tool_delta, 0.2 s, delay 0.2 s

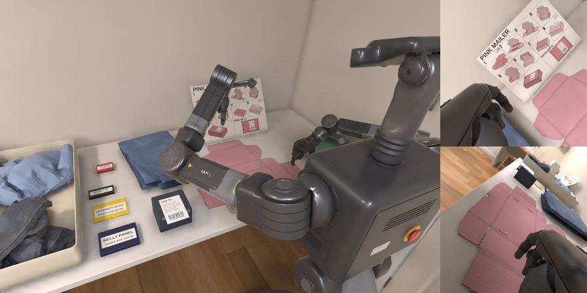R 400 741 956, -13 99 -6, -92 -14 -38, 48, tips 15 1 124, 15 84 119, 6 44 75, -10 40 66, -21 39 60. L 25 492 921, 1 100 2, 15 2 -99, 48, tips 15 -1 124, 15 -84 119, 6 -43 74, -10 -40 67, -21 -39 59. Base. Camera 791, 3 57 82, 100 -5 0

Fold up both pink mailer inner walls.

R498498507500499500484t500513484i501494489m500500500r500500500l501500500 L485535563502503537484t500487484i501506489m500500500r500500500l500500500 B500500500
